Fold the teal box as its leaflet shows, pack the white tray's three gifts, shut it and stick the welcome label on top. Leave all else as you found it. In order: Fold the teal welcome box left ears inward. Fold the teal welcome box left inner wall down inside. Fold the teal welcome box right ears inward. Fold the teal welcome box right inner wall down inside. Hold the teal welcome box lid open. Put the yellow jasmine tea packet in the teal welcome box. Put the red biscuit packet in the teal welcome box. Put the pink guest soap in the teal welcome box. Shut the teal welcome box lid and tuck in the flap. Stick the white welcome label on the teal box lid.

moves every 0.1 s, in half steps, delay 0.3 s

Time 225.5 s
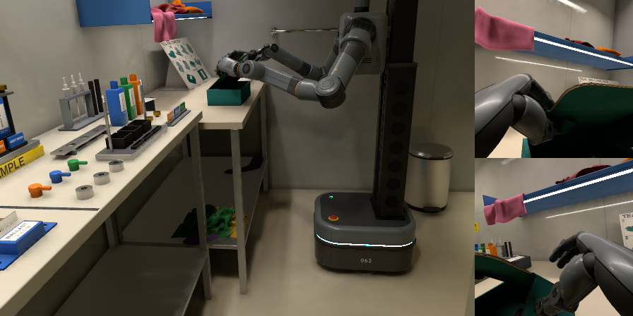C520 R494560761460554426413452513065t519499622i527582624m506581625r484580621e616586800 L487561710480548586582556488001t514468623i524453623m506448624r487444622e581571609

R543428455557476495500t500505500
R543432445560474496500
R535444432559470501500
R524460421554464504500
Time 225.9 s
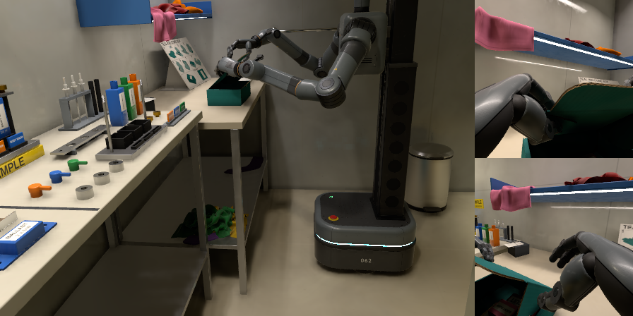C520 R501549765469574441409459496055t517510623i527581624m506581625r484581621e612574812 L487561710480548586582556488001t514468623i524453623m506448624r487444622e581571609

R508484405546456507500
R497502390540450508500
R491512383537448510500
R490516382537448511500
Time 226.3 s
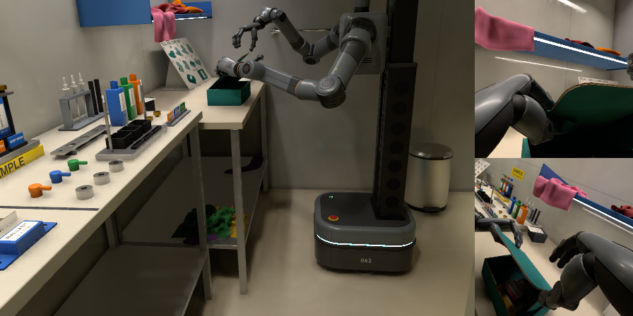C520 R509538753478594472414468460052t517512623i527581624m506581625r484581621e598557818 L487561710480548586582556488001t514468623i524453623m506448624r487445621e581571609

R496522392533452511500
R504526411526460509500
R518536442516476505500
R528542468507488502500
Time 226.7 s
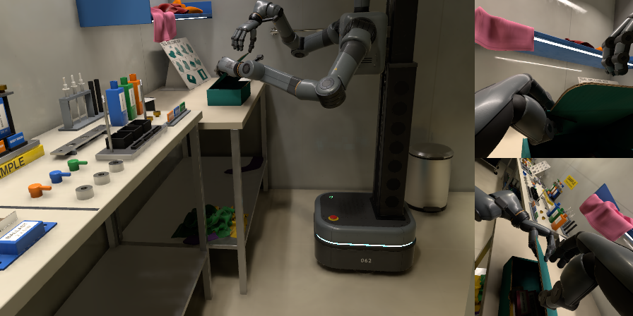C520 R508539729479598495438482424052t517512623i527581624m506581625r484581621e581547809 L487561710480548586582556488001t514468623i524453623m506448624r487445621e581571609

R529546487
R525544494i500501501 Lt512460479i499514492r501509496
R524544497i500501500
R518544498
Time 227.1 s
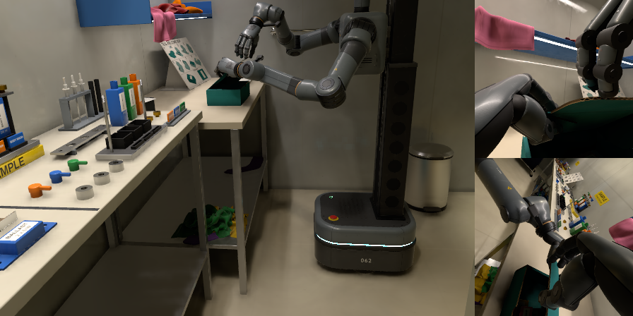C520 R511546716474597504456492411052t517512623i527580624m506581625r484581621e575546802 L487562710480548586582556488001t514469623i523453623m506448624r487444621e582571609

R508544500 Li499512494
R500546500m500499500
R490546503
R484542503
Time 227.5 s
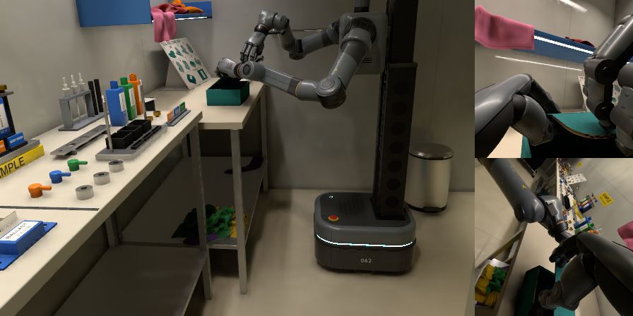C520 R516555715474596504456492411052t517512623i527581625m506582624r484581621e579551804 L487562710480548585582556488001t514470623i523455622m506449624r487445621e582572609

R476538505
R471536507
R473526506r500502500 Lt513458479m500513492
R481518506r500503500
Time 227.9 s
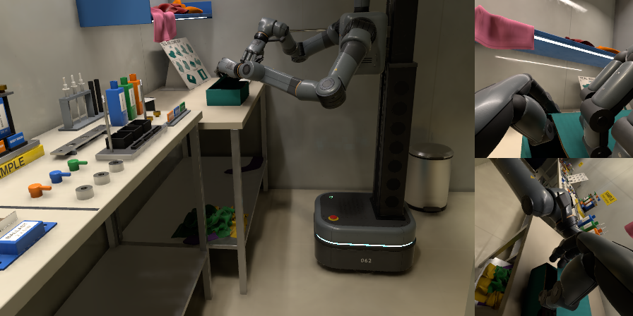C520 R515562715474596503457491410052t517512623i527581624m506581624r484580621e581554804 L487562710480548585582556488002t514470623i523454623m506449624r487445621e582572609

R487512504
R493508504r500505501
Rr499506502
Rr499507502
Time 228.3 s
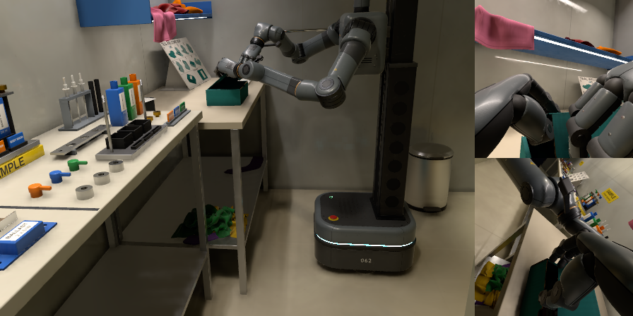C520 R511567715474596503457492410052t517512623i527581624m506581624r485578620e581555804 L487562710480548586582556488001t514469623i523454623m506449624r487445621e581572609

hold
R495508504r499508501 L502502499
R494512502 L504504499
R494516502r499509501 L506506498
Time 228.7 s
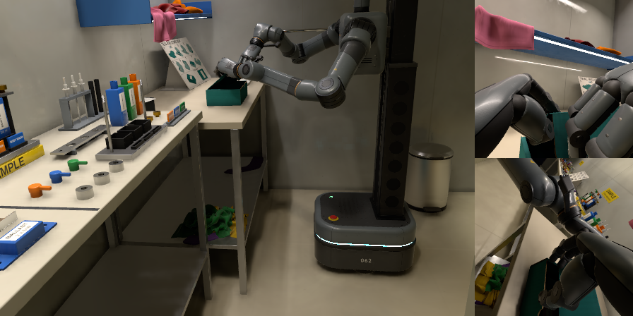C520 R510567715474596504457492410052t517512623i527581624m506581624r485578620e581555804 L487562710480548586582556488001t514469623i523454623m506449623r487445621e581571609

R497518503 L506508498501500497500
R497520503r499509501 L508510500
R497522503 L510512499501498497500t514459479i499513493r501507497
R497524503r499509501 L510514499501498497500
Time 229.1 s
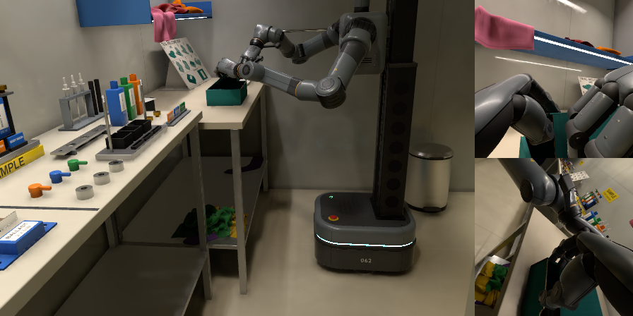C520 R510568715474596503457491410052t517512623i527581624m506581624r485579620e581556803 L487563710480548586582557488002t514469623i523454623m506448623r487445621e582572609

R497526503 L510516499499500498500
R497526503 L512520498
R499524503r499508501 L512522498501498496500
R499520503 L513522500
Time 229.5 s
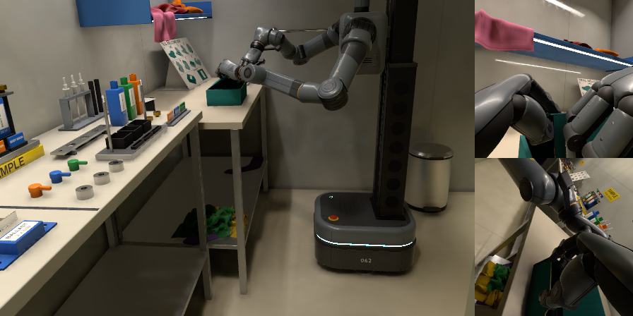C520 R511571715474596503457491410052t517512623i527581624m506581624r484580621e583557804 L488564710478546586579560488002t514469623i523454623m506448623r487444621e584574609

R501516502 L511522501500498494500m500516492
R499512503 L508520500
R497508503 L506520500497498490500
hold
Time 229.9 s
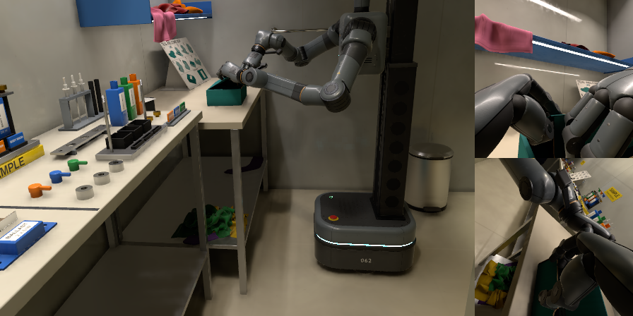C520 R512575715474596503457492410052t517512623i527581624m506581624r484582621e584559804 L490566710476544587577563489002t513469623i523454623m506447624r486442621e586576610

Rr500505500
hold
hold
Rr500504500 Lt516462481i499511494m500516491r501508496
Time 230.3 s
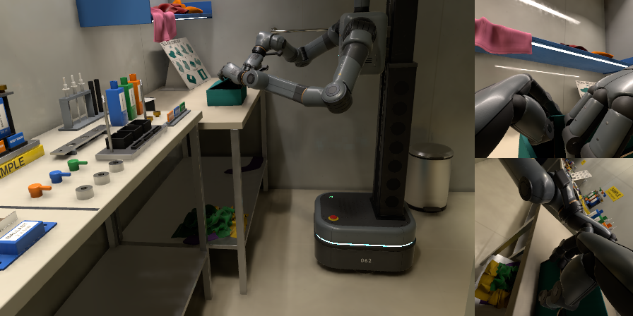C520 R513577715474597504457492410052t517512623i527581624m506581624r484583622e585560804 L491567709475544586575565489002t513469623i523453623m506446624r486442622e588577610

L504518501499498490500t516466484i499508496m500515492r500508497
R497500503r500503500 L504518501500498492500t515469487i500506497m500514493r501508496
L504520501498498494500t515472489i500505498r500507497
R497498503 L504520501498498494500t514473490i500504498m500513494
R497496503 L504520501499498496500t514475490
R497496503r500503500 L504520501t513476491i500504498r500506497
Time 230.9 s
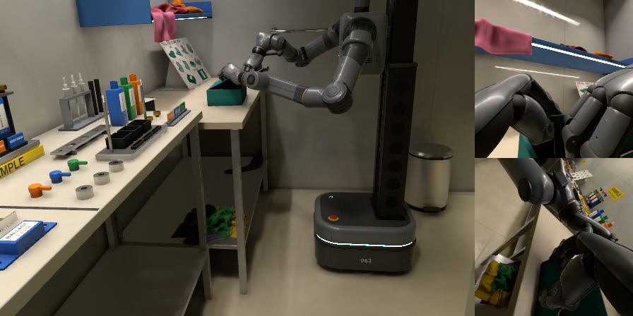C520 R513577715474597504457492410052t517512623i527581624m506581624r484582621e585560804 L491567709475543587574566489003t514469623i524453623m506446624r486441621e588577610

L503518501500498494500t513477491
R495498504 L503516501t513477492i500504499
Lt512478492m500513493r500506498
Rr500502500 Lr500505498
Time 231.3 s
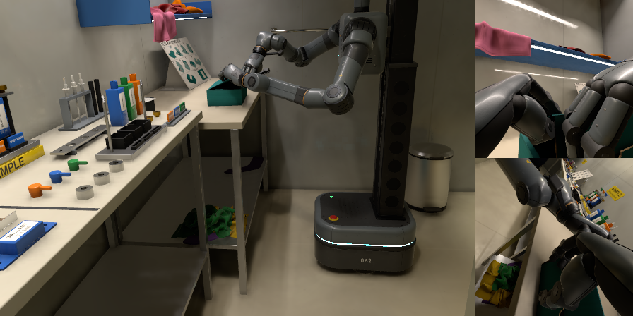C520 R514577715475597504457493410052t517512623i527581624m506581624r484582621e585560804 L491568709473542587572569489004t516469623i524452623m506445625r486441621e589578611

hold
Li500503498
R497496503r500502499 Lt511479492
R499496503
R503494503 L503516501
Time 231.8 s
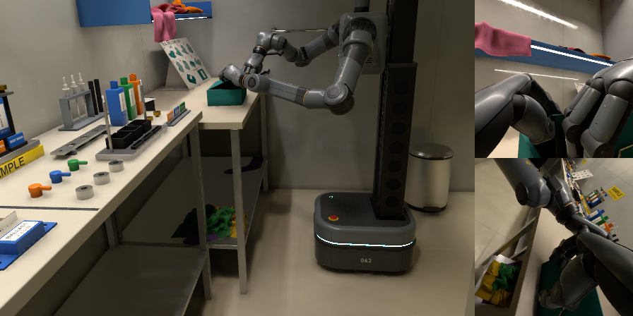C520 R514577715475597504457493410052t517512623i527581624m506581624r484582621e585560804 L492569709473541587572569489004t516469623i524451624m506445625r486440621e589578611

R511494503 L503516501498498494500
R520488504r500500501 L503518501
R523480507r500498501
R521464519
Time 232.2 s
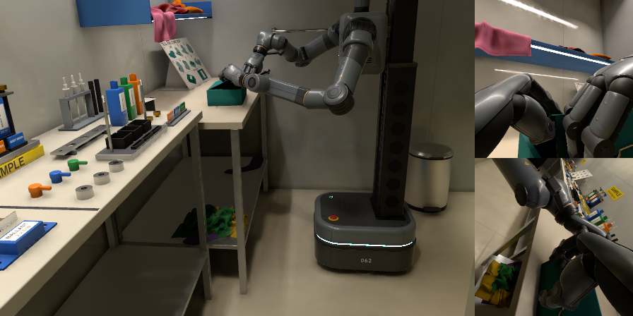C520 R514576715475597504457492410052t517512623i527581624m506581624r484583620e585560805 L492569709473542587572569489004t516469623i524451623m506445625r486440621e590578611

R510450532501500497500r500498500
R486448542505498488500
R461454550506498479500 Lt510479493i500503499m500515493r500505498
R441464552508498472500
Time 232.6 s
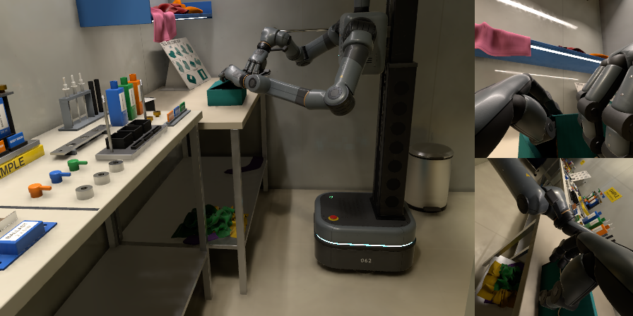C520 R519571717475597504456492410052t517512623i527581624m506581624r484582621e587559808 L492569709473542587571569489005t516469623i524451623m506444625r486439621e590579611

R433474552509498468500
R433486546508496470500
R439500538506498477500
R451518524504500486500
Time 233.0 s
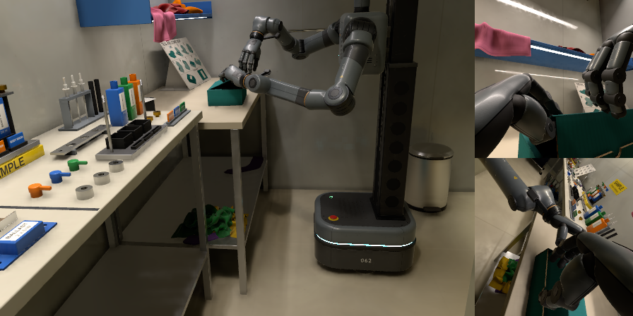C520 R513561728488599508456502410052t517512623i527581624m506581624r484581621e582549808 L492569709472542587571569489005t517469623i524451624m506444625r486439621e590579611

R468530512503500495500
R485530505 Lt508479493r500504499
R496520501 L498514501
R500514500
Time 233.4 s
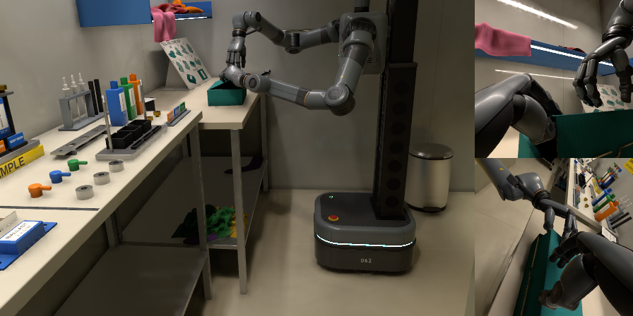C520 R501560736505599512459513410052t517512623i527581624m506581624r484581621e574542802 L492569709473542587572569490005t517469624i524451624m506445625r486439621e590579611

Lt509477492i500501500
Ri500500501
hold
Lt507482495m500511495r500503499
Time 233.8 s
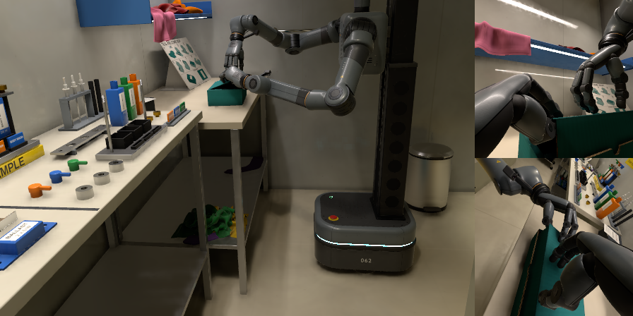C520 R499564737505599512459513410052t517512623i527581624m506581624r484581621e573543801 L492570709472542587572569489005t516471624i524452623m506445625r486439621e591579611

Lt502494499i500500499m500504499r500501500
Ri500501500 L496506501t500501500i500499500m500499500r500499500
Li500498500m500498500r500499500
R498506501502500499500i500501500 Lt501501500i500497501m500497500r500498500
R500504500i500501500 Lt501501500i500497501m500497500r500498500
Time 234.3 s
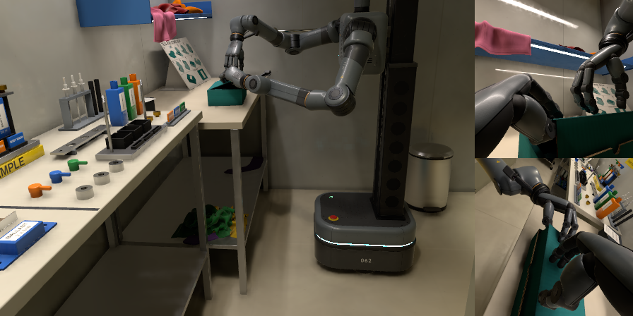C520 R499564736505599512459513410052t517512623i527580625m506581624r484581621e574543801 L492570709473542587572569490006t515472624i524452623m506445625r486439621e591579611

L500500500t501504500i501492501m500493500r499494500
Lt502504499i501486500m500492499r499492500
Ri500501500 Lt503502499m500494500
Li501491501m500497500r500498500
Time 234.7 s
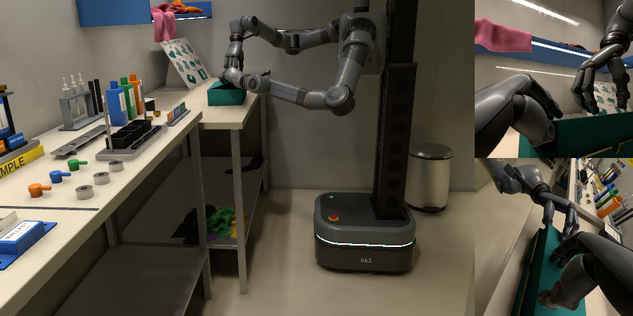C520 R499564737506599512459514410052t517512623i527581625m506581624r484581621e573543801 L492571709473543586573567489013t515475624i524449624m506442625r486436621e590579611

Lt503498499r500503500
Lt503497500r500505500
L500496500t502496500
L501494496t502496500
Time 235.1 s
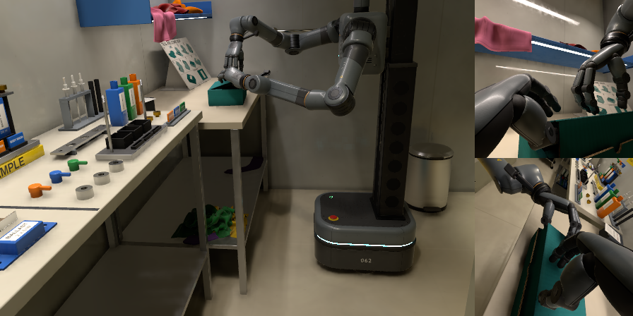C520 R499564737506599512459514410052t517512623i527581625m506581624r484581621e574543801 L492571709474543586574567489027t516479623i525435625m506435625r485429621e590579611

Ri500502500 L499494490t502495500r500501500
L497496478
L498496465t501494500
R503502501 L499496456t501495499
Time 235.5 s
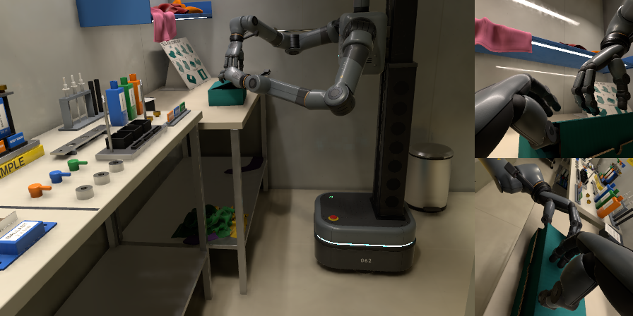C520 R499564737506599512459514410052t517512623i527581625m506581624r484581621e574543801 L492571709474543586574567489027t517478624i525435625m506434625r486434621e590579611

R503504501500498500500 L498494453t501495499
R505506503i500499500 L502488445t501495499
R506510505500496500500 L508478439t500498500
R508516504i500498500 L513458440t499500501
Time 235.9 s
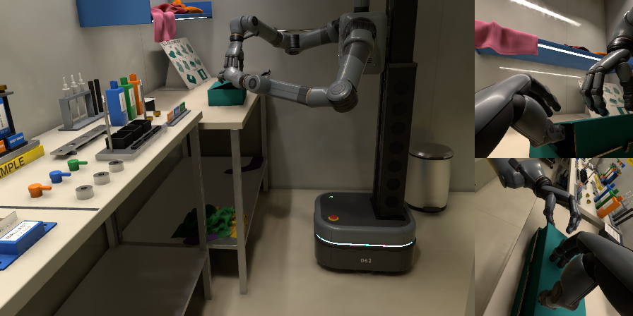C520 R499564737506599512459514410053t517512623i527583625m506581624r484581621e574543801 L492570701473543586574567489025t518476624i525435625m506434625r486434621e591575605

R511524503 L514440445t498500501
R511528501i500498500 L513440462t499499500
R509530501i500498500 L511452480
R504530501i500498500 L504474492
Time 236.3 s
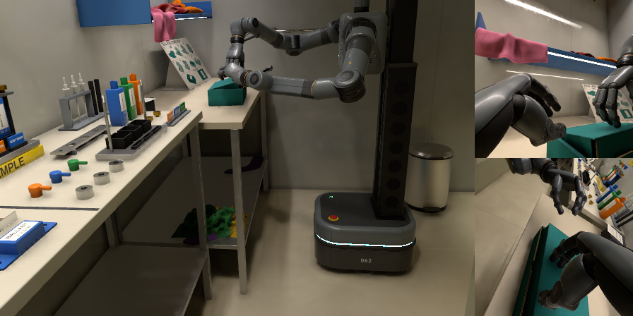C520 R500567737505599512461513409053t517512623i527582625m506581624r484581621e575545802 L493563689474543586574567489022t518473624i525435625m506434625r486434621e595564595

R502526499 L499492498
R502522499
R503518501
R503510501
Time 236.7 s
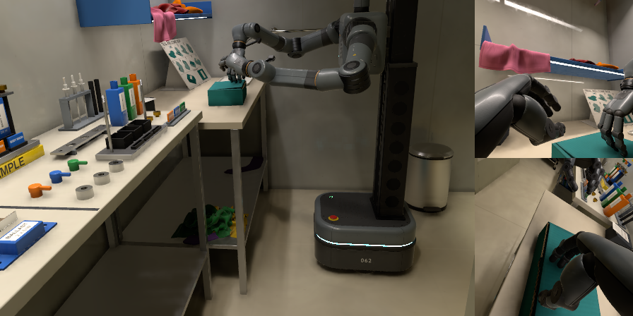C520 R502573737505599512461513409052t517512623i527581625m506581624r484581621e577548803 L495554685474543586574566489020t517472623i525435625m506434625r486434621e597556590

R501508502i500501500
hold
R501508502m500501501
hold
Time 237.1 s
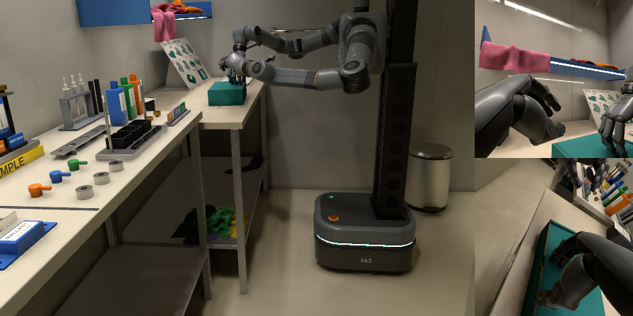C520 R502576737505599512461513409051t517512623i527580625m506581624r484581621e578549803 L495554685474543586574567489020t517472623i525435625m506434625r486434621e597556590

Ri500502500
Rm500501502
hold
L498500501
L497500499
Ri500499500
Rm500502501 L498500501
hold
Rm500503501
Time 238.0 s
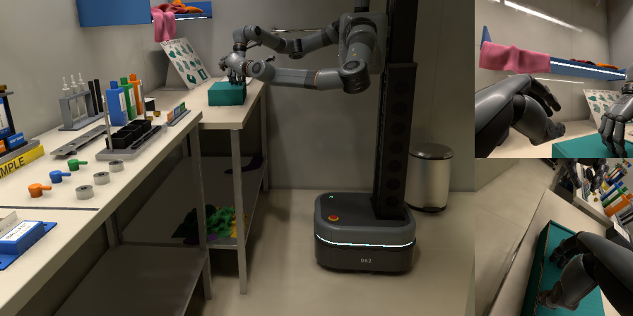C520 R502576737504599512461512409052t517512623i527582625m506580624r484581621e578549803 L495554684474543586574567489020t517472623i525435625m506434625r486434621e597556590

R501502502 L496508499497498499500t500506500i501495500m500495500r500495500
R501490502 L492518494494496494500t500511500i501489500m500489500r499489500
R498470507 L488534487488490487500t500514500i501486500m500486500r499488500
R497450516500496500500 L483550480479486481500m500490500r499491500
R493448538500492500500m500499499 L477556474474482479500
R487460567498486501500m500498499 L469554468471480482500r500498500
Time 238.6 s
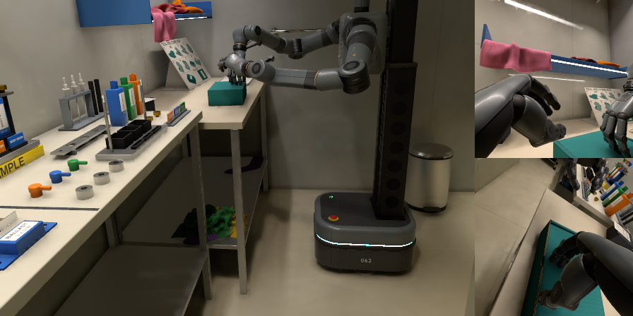C520 R502575738505599512461513409052t517512623i527581625m506582625r484581621e577549803 L494556684474545585575565489030t517477624i526430625m506430625r485429621e597556590

R480472590496482501500 L452540460471482494500
R477480601494478502500 L429518455471484507500
R478484597496480501500 L411502450470484518500
R482486583496482501500 L401494445470484526500
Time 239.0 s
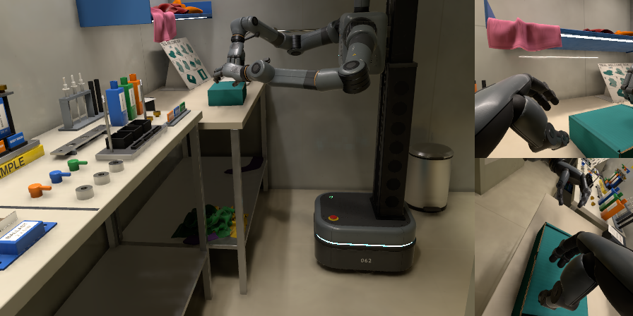C520 R501565746504599512467513407052t517512623i527581625m506582625r484581621e577544805 L489568678471563572585552489050t517486623i527420625m506420625r485421621e596556590

R487488560498486501500 L396492442471486528500
R494494533 L395490445469486529500
R498498513501498502500 L398492448471486528500
L402500453473486527500
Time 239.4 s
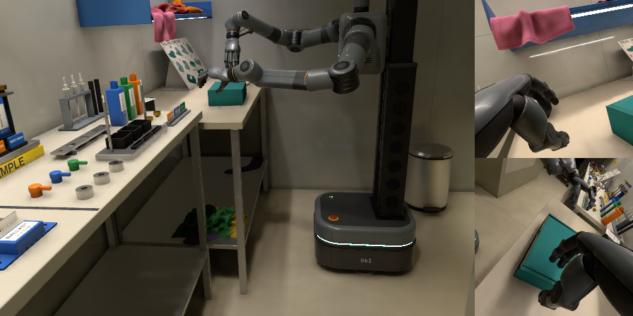C520 R496561766502600509481509402052t517512623i527581625m506581624r484581621e578540808 L470570666456573552580558487050t517487623i527420625m506420625r484420621e588557594

R500500500 L414514466477488522500
L434534483486492515500
L453542496
L472540505
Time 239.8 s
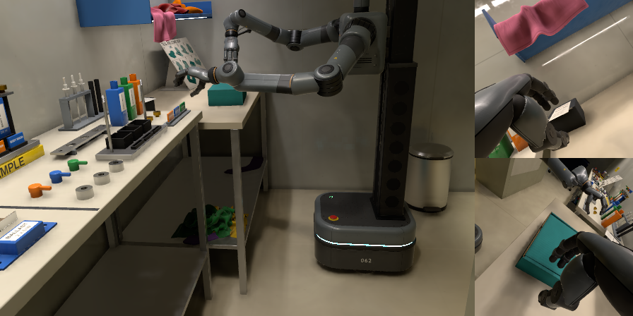C520 R495560771501600508484508402052t517512623i527581625m506581624r484581621e577539808 L447569654437571531569570480050t517487623i527420625m506420625r484420621e576560603

L487524506
L497510503498500501500
L500500500
hold
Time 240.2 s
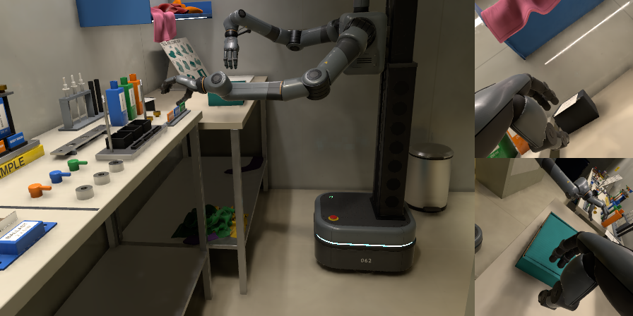C520 R495560771501600508484509402052t517512623i527581625m506581624r484581621e577539808 L435577651431568525565573478050t517487623i527420625m506420625r484420621e569564614

hold
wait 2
L502500499
hold
hold
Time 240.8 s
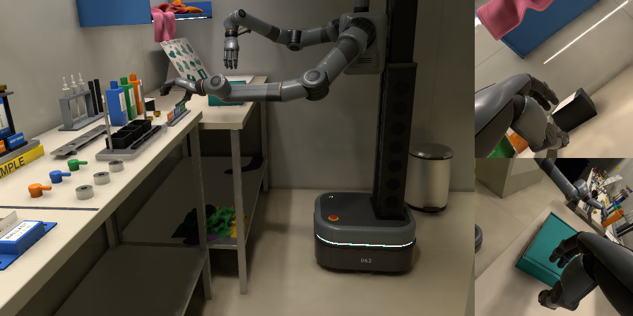C520 R495560771501600508484509402052t517512623i527581625m506581624r484581621e577539808 L435578652431568524565573477050t517487623i527420625m506420625r484420621e569565615

hold
B504500500
B515500500
B525500500
B527500500
B517500500
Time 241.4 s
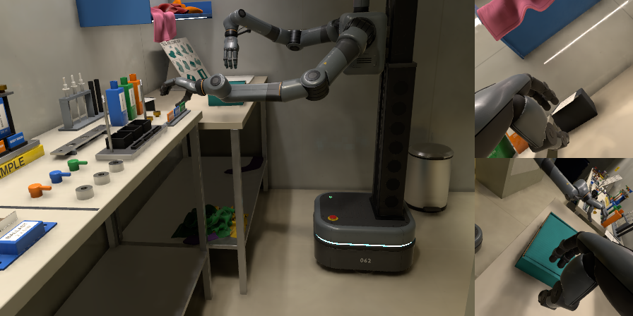C520 R494560771501600509484509402052t517512623i527581625m506581624r484581621e577539808 L434578652431568524564573477050t517487623i527420625m506420625r484420621e568565615

hold
hold
R518488497501500502500
hold
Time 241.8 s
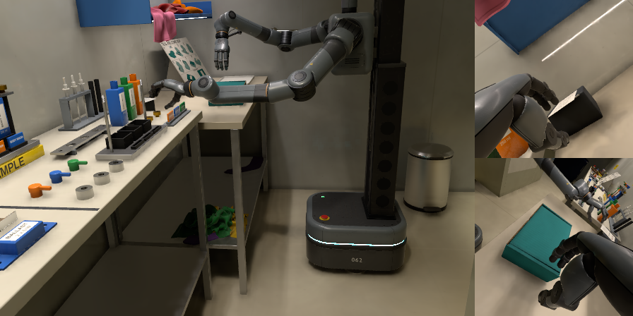C520 R483562773502600508484509402052t517512623i527581625m506581624r484581621e567539810 L423580654432569524565572477050t517487623i527420625m506420625r484420621e559565616

L492506502
hold
hold
R506494500
